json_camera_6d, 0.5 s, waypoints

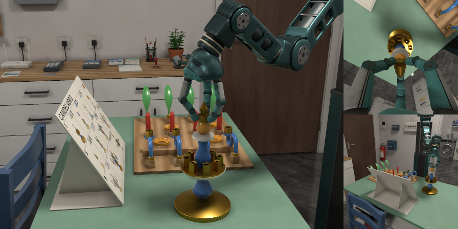R 79 0 963, 2 95 32, 97 -10 24, 25, tips 0 -21 152, 18 10 152, -18 11 153. Base. Camera 571, -1 -95 -32
{"arm": {"position": [0.079, 0.000, 0.963], "rotation": [-0.257, -0.308, 0.916, 0.966, -0.102, 0.237], "gripper": 0.025, "thumb": [0.000, -0.021, 0.152], "index": [0.018, 0.010, 0.152], "middle": [-0.018, 0.011, 0.153]}, "base": [0.000, 0.000, 0.000]}

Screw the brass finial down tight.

{"arm": {"position": [0.079, 0.000, 0.962], "rotation": [0.724, -0.228, 0.651, 0.690, 0.222, -0.689], "gripper": 0.006, "thumb": [0.000, -0.007, 0.146], "index": [0.001, 0.001, 0.144], "middle": [-0.001, 0.000, 0.143]}, "base": [0.000, 0.000, 0.000]}
